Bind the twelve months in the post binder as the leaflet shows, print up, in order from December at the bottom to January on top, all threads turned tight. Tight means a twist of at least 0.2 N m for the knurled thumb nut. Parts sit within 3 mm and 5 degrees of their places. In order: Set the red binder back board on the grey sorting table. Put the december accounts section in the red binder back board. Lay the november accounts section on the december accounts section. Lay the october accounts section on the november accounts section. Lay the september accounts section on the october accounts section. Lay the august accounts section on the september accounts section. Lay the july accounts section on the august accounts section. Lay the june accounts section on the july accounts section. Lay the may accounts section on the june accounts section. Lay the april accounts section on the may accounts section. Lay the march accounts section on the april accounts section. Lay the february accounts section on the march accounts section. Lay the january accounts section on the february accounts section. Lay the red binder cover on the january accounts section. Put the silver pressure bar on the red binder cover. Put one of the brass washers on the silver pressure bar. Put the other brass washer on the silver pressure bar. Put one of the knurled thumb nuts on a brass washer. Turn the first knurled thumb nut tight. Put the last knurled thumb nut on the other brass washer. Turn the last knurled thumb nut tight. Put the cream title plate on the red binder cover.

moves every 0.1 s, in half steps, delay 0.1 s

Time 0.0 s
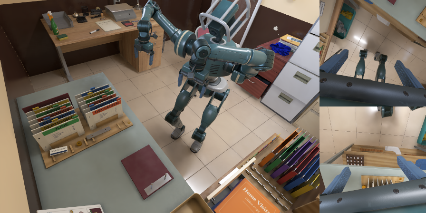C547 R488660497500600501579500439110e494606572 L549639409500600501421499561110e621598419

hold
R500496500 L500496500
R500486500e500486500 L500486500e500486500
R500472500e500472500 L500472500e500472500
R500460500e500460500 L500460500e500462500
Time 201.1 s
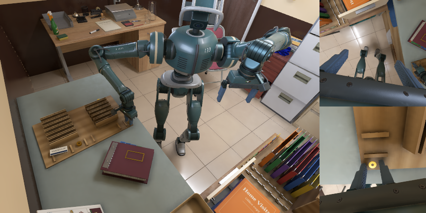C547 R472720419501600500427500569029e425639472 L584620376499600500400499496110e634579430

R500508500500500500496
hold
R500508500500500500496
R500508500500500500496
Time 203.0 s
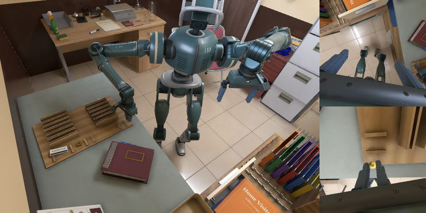C547 R471711419501600499427501569016e424634473 L584620376499600500400499496110e634579430

R483478405489502484500
R477486390490502488500
R474484385e520560440
R472478387e529556427
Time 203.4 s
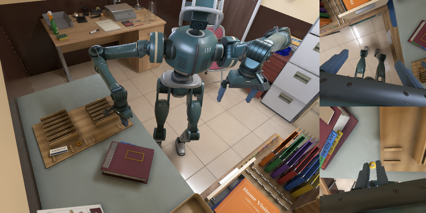C547 R468705400511599493429513569016e426640469 L584620376499600500400499496110e634579430

R474472395501500504500e536552423
R474472408504502505500
R476474424505502509500
R479478440505502511500
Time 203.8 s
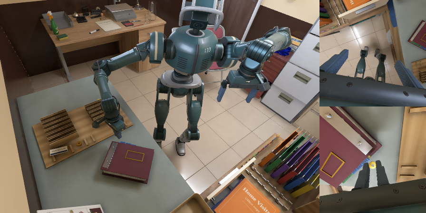C547 R462699378511599493429512570016e433651453 L584620376499600500400499496110e634579430

R484486457508500514500
R487494470508500514500
R491500484505500509500
R496500495
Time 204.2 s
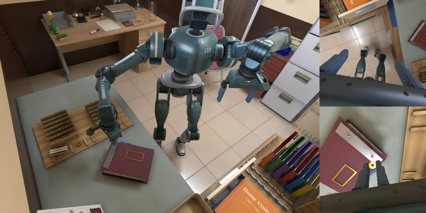C547 R459696368502600499429502570016e440652440 L584620376499600500400499496110e634579430

R500500500501500502500
hold
hold
hold
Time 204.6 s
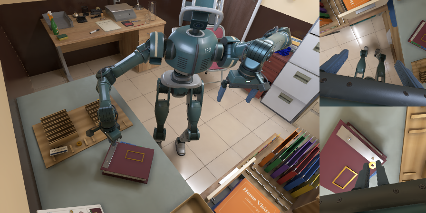C547 R458696367500600499429500570016e441652439 L584620376499600500400499496110e634579430

hold
R500512500
R498522501
R499524502
R500518500
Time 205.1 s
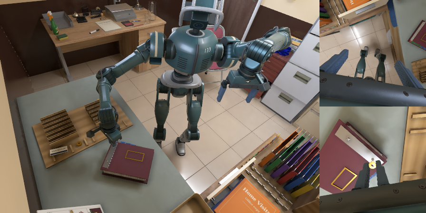C547 R458698367500600499429500570016e441652440 L584620376499600500400499496110e634579430

R500514500
R500512500
R500508500
hold
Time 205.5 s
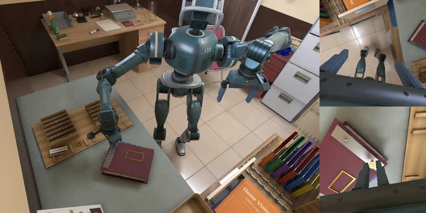C547 R458702367500600499429500570016e441653440 L584620376499600500400499496110e634579430

hold
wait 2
R500502500502500499500
R500504500
R502506499
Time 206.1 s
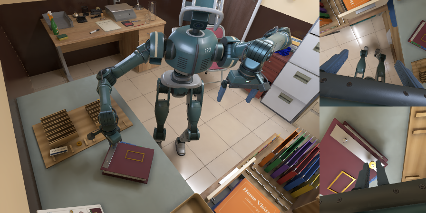C547 R458702367500600500429500570016e441654440 L584620376499600500400499496110e634579430

R500510500
R501512502
R500516500
R500514500
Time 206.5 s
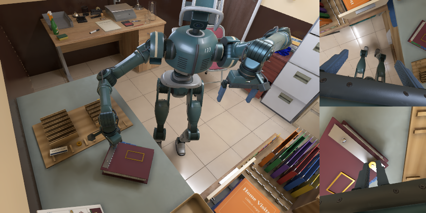C547 R458704367500600500429500570016e442654440 L584620376499600500400499496110e634579430

R498510501
hold
hold
hold
